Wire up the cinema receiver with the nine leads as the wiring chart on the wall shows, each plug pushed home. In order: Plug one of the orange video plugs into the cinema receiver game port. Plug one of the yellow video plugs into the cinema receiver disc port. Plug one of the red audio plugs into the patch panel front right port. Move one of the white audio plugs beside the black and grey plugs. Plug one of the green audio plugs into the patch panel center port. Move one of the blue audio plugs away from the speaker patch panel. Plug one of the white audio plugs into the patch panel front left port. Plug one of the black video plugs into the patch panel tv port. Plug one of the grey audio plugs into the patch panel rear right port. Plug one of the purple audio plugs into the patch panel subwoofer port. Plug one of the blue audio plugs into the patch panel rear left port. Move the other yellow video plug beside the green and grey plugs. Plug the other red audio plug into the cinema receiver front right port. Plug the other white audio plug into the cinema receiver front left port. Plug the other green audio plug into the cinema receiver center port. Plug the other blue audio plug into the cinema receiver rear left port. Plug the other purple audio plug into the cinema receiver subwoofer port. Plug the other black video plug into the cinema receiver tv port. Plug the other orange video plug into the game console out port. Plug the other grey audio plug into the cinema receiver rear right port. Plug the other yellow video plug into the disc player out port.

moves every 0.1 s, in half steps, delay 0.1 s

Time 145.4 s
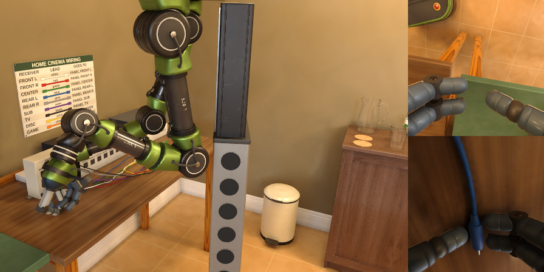C519 R362680540500599486587493451014t500484629i512515631m488515630e451598577 L414620440489599507464502407017t500518629i512483631m488483631e493603493

Rt500504501i500495500m500495500
Rt500499501i500499500m500495500
Rt500505497i500495497m500495497
R506506501t500512491i500489493m500490493
R504494500t500518487i500485491m500487491
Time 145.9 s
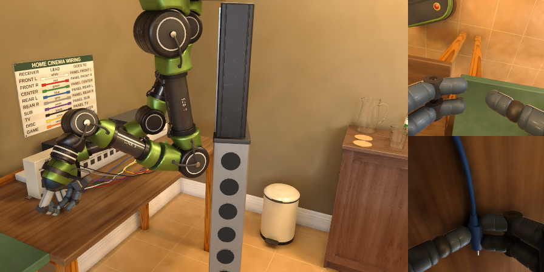C519 R362681540500599486587493451007t500487628i512511630m488511630e451598577 L414620440489599507464502407017t500518629i512483631m488483631e493603493

R504478502500502500500
R504460502500512500500t500514491i500487493m500488493
R504448502500526500500t500509495i500489494m500490495
R503440499500542500500t500509496m500491495
R502438501500554500500
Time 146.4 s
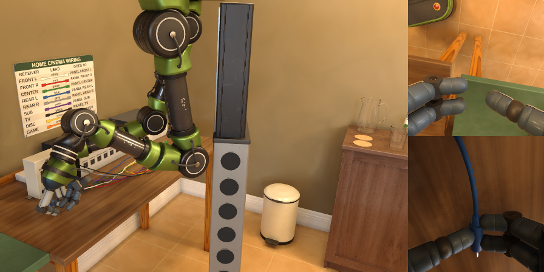C519 R363675540499599486583493445004t500489626i512511630m488511630e453599577 L414620440489599507464502407017t500518629i512483631m488483631e493603493

R502438501498560499500
R502440501498564499500t500512493i500488493m500489494
R503442504499566497500t500513491i500486492m500488492
R501444507501568498500t500515490i500485491m500486492
R499448515501568498500m500486491
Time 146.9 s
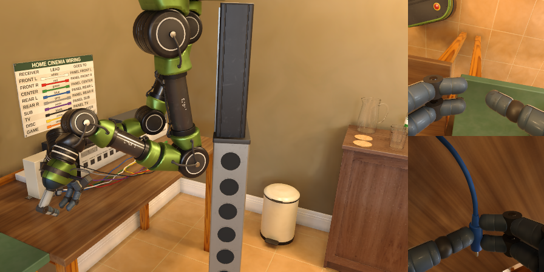C519 R363664540493599486553492416004t500489626i512511630m488511630e451598575 L414620440489599507464502407017t500518629i512483631m488483631e493603493

R498450521501568498500
R498456530500568500500i500484491
R497462538499568497500
R496468545499566497500t500512494i500487493m500488493
R491474549499566497500t500509495i500489493m500490494
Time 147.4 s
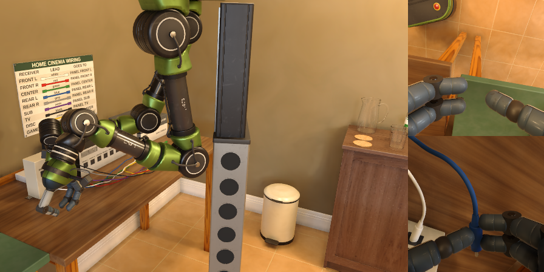C519 R362655545488599490510491401004t500490626i512511630m488511630e447596573 L414620440489599507464502407017t500518629i512483631m488483631e493603493

R487484554501564498500
R481492556500560500500
R474502552500550500500
R469510545501536498500
R470514534501522498500
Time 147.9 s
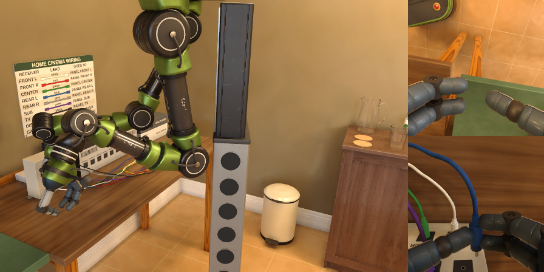C519 R358653555486599495470491405004t500489627i512511630m488511630e441594575 L414620440489599507464502407017t500518629i512483631m488483631e493603493

R474516525
R483512516
hold
hold
hold
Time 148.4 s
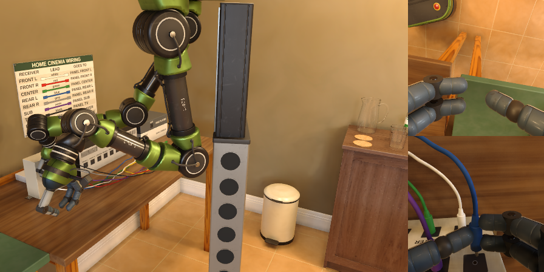C519 R354656559487599497463492407004t500489627i512511630m488511630e435591575 L414620440489599507464502407017t500518629i512483631m488483631e493603493

hold
R499498502
R496500504498502499500
R492500507
R491500509496502498500
R491500509
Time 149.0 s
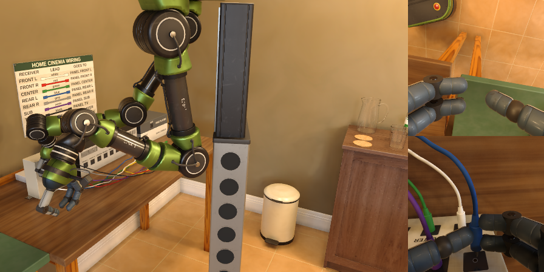C519 R352656560487599496462491408004t500489627i512511630m488511630e434590575 L414620440489599507464502407017t500518629i512483631m488483631e493603493

R492498507
R492498507
R490498506
R489498508
R489498508t500509495i500488492m500489493
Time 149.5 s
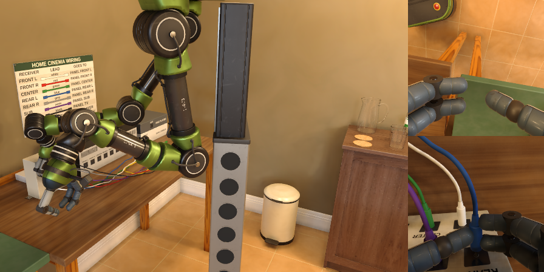C519 R350656561487599495462491408004t500489627i512511630m488511630e432589575 L414620440489599507464502407017t500518629i512483631m488483631e493603493

R488498507t500510495i500487492
R487498509t500512494i500486491m500487492
R486498511t500514492i500485490m500486491
R486498511t500515490i500484489m500485490
R483498512500502500500t500515491
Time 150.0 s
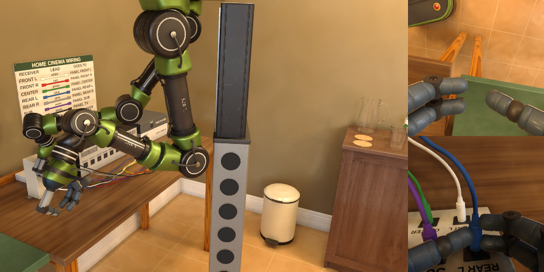C519 R349656562488599495462491408004t500489627i512511630m488510630e430588575 L414620440489599507464502407017t500518629i512483631m488483631e493603493

R481498511
R479498512
R480498513
Rt500516488i500485491m500486491
R487498509
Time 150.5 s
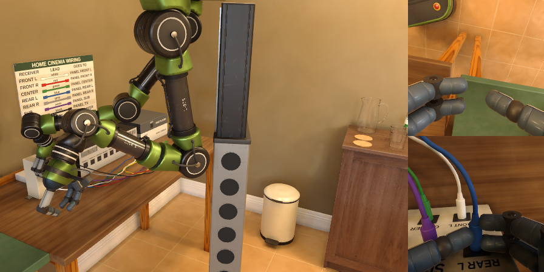C519 R347656563488599495462491408004t500489627i512511630m488510630e428586575 L415620440489599507464502407017t500518629i512483631m488483631e493603493

R490498506
R496498504
R499496502
hold
hold
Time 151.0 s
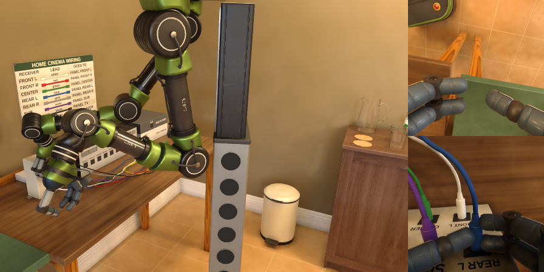C519 R348656563488599495462491408004t500490626i512511630m488511630e429587575 L414620440489599507464502407017t500518629i512483631m488483631e493603493

hold
hold
R498498504
R502498501
hold
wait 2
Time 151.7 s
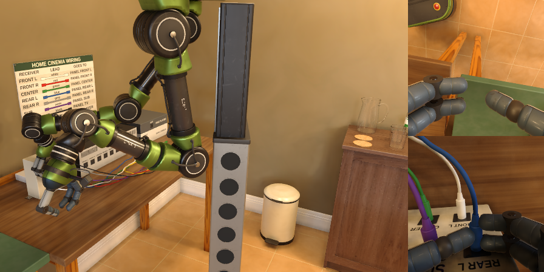C519 R348656563488599495462491408003t500490626i512511630m488511630e429587575 L414620440489599507464502407017t500518629i512483631m488483631e493603493

hold
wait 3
Rt500511493i500488494m500489494 L492502507500502500500
R504496502t500504498i500496498m500496498 L479506514501504498500
R508486497t500499500i500501500m500501500 L466510523503506499500
R515472496500498500500t500498500i500502500m500502500 L455512531503508499500
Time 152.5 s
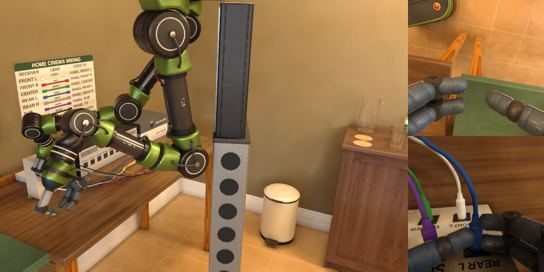C519 R348656563488599495462491408004t500490626i512511631m488511630e429587575 L413620441489599507464502407017t500518629i512483631m488483631e493603492

R530454506500496500500t500497500i500503500m500503500 L446516540503510499500
R544444524500490500500t500493501i500508500m500508500 L440516549504512497500
R556448563502484501500t500493502 L431518562504516497500
R561454602502476501500t500494502 L426518573504516497500
R568458629504468502500t500496502 L423518583504516497500
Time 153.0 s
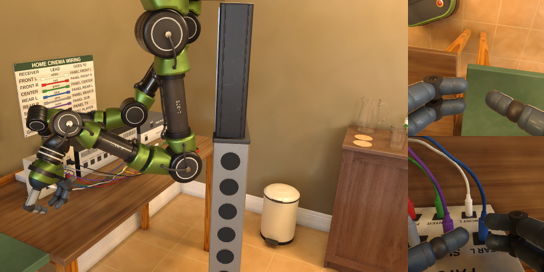C519 R353648565487599495466491407017t500484627i512518631m488517630e437592578 L402624448491599509457505410017t500518629i512483631m488483631e488604487

R576456640504462502500 L426518591504516497500
R588442633505456503500 L430516597501516498500
R600428619505454503500 L437514600501516498500
R608414598505452503500 L442512603501516498500
R615406584505452503500 L448510606501516498500
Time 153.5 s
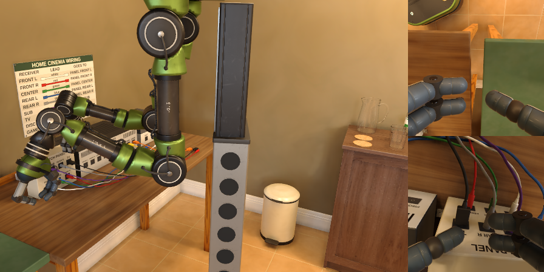C519 R368638590487599493491492401022t500480629i512520631m488519630e456601589 L387627466495599511448507415017t500518629i512483631m488483631e478605482

R619408579505452503500 L454508607501514498500
R622420583505454503500 L460506607500514500500
R620442591505458503500 L467506602500512500500
R615462597505462503500 L475504595500512500500
R603482594505468503500 L482502582500510500500
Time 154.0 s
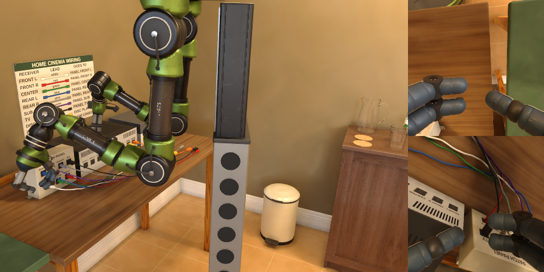C519 R390622607487599492522495403022t500480629i512520631m488519630e478605592 L378629487497599511440507421017t500518629i512483631m488483631e469605483

R586494583504474502500 L487502572500508500500
R567502567504482502500 L490500560500508500500
R548504551502488501500 L494500548
R530504530 L497500532502504501500
R517502515502496501500
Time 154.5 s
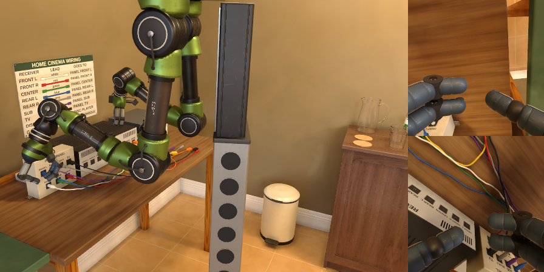C519 R406620623488599491539497408022t500480629i512520631m488519630e493604589 L375630501498599511435507424017t500518629i512483631m488483631e464604485

hold
hold
hold
hold
hold
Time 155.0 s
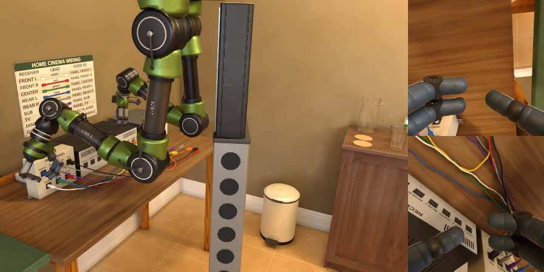C519 R408620625487599492541497409022t500480629i512520631m488519630e495604588 L374630503498599511434507425017t500518629i512483631m488483631e464604486

hold
R501500498 L500496500
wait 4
B500499498
B501498493
B501495485
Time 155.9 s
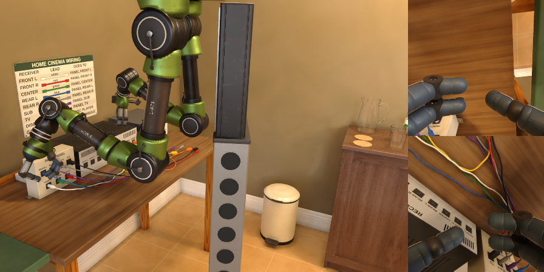C519 R408620625487599492540497409022t500480629i512520631m488519630e495604588 L374630503498599511434507425017t500518629i512483631m488483631e464604486

B502492477
B502489469
B503487462
B503485454
B504483448
